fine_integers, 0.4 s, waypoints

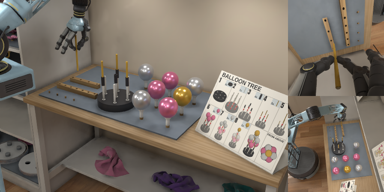R 728 344 236, -8 15 -99, -99 11 10, 3, tips 0 -16 175, 30 98 175, 0 10 177, -30 100 175. Camera -535 -1323 910, 67 61 -43, 68 -74 0
72753,34446,23596,-20491,23102,2585,319,0,-1635,17476,3034,9827,17476,0,1015,17714,-3034,9957,17463

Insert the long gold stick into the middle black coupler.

71988,25413,28247,-18732,24429,2569,0,0,276,16560,3034,9427,17676,0,-1992,16104,-3034,9640,17605
